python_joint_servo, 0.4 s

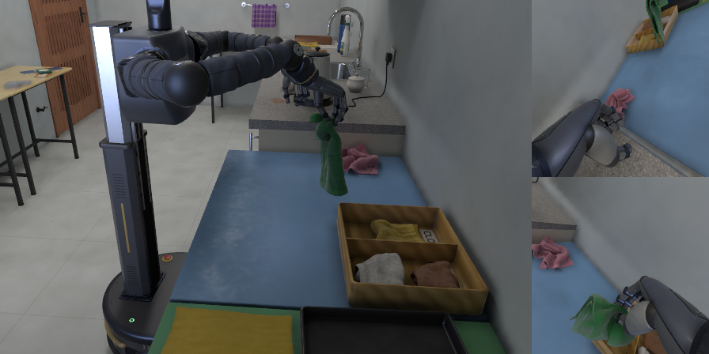R joints 103 53 -93 109 71 -59 43, 584 -174 300, 12 5 -99, 93 34 13, 4, tips 11 42 122, 22 60 126, 4 61 127, -13 53 123, -28 53 109. L joints 57 84 -55 126 82 -57 11, 448 302 212, 0 0 -100, -86 51 0, 30, tips 15 -25 124, 21 -69 125, 4 -70 125, -13 -70 122, -28 -71 109. Torso joints 688. Base. Camera 558 -1333 670, -11 89 -43, 99 14 2
right.servo_j([1.798, 0.929, -1.631, 1.902, 1.245, -1.027, 0.745])
right.gripper.move(0.004)
right.move_thumb(0.011, 0.042, 0.122)
right.move_index(0.022, 0.060, 0.126)
right.move_middle(0.004, 0.061, 0.127)
right.move_ring(-0.013, 0.053, 0.123)
right.move_little(-0.028, 0.053, 0.109)
left.servo_j([0.991, 1.473, -0.963, 2.193, 1.424, -0.995, 0.200])
left.gripper.move(0.030)
left.move_thumb(0.015, -0.025, 0.124)
left.move_index(0.021, -0.069, 0.125)
left.move_middle(0.004, -0.070, 0.125)
left.move_ring(-0.013, -0.070, 0.122)
left.move_little(-0.028, -0.071, 0.109)
torso.move(0.688)
base.move(0.000, 0.000, 0.000)

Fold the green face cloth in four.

right.servo_j([1.807, 0.930, -1.638, 1.870, 1.214, -1.050, 0.797])
right.gripper.move(0.000)
right.move_thumb(0.018, 0.065, 0.112)
right.move_index(0.020, 0.043, 0.119)
right.move_middle(0.004, 0.050, 0.122)
right.move_ring(-0.012, 0.051, 0.122)
left.servo_j([0.991, 1.474, -0.964, 2.193, 1.424, -0.994, 0.200])
left.move_middle(0.004, -0.069, 0.125)
left.move_ring(-0.013, -0.069, 0.122)
